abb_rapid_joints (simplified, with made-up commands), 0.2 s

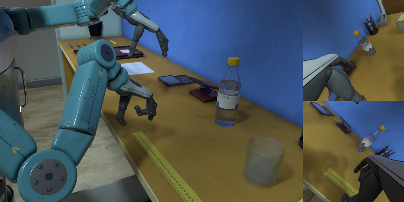R joints 53 26 -40 125 29 -104 42, 498 -118 87, 0 0 -100, 98 21 0, 43, tips 15 7 118, 15 87 119, 6 43 74. L joints 104 26 -72 101 60 -96 69, 570 83 228, 0 0 -100, -100 0 0, 96, tips 15 12 123, 21 -106 124, 4 -106 125. Torso joints 219. Camera 391 -740 429, 21 89 -41, 97 -22 1
T_ROB_R: MoveAbsJ [53.2,26.1,-40.2,125.3,29.1,-104.2,42.5], v10, fine, tool0;
T_ROB_R: g_MoveTo 42.7;
T_ROB_R: Set_thumb [15.0,7.1,118.0];
T_ROB_R: Set_index [15.1,86.7,118.9];
T_ROB_R: Set_middle [6.1,43.0,74.1];
T_ROB_L: MoveAbsJ [104.3,26.0,-72.3,101.2,59.9,-96.4,68.6], v10, fine, tool0;
T_ROB_L: g_MoveTo 96.0;
T_ROB_L: Set_thumb [15.2,12.0,123.1];
T_ROB_L: Set_index [21.2,-105.7,124.2];
T_ROB_L: Set_middle [4.1,-106.2,125.3];
Set_torso [219.3];

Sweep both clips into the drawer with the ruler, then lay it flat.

Stop;
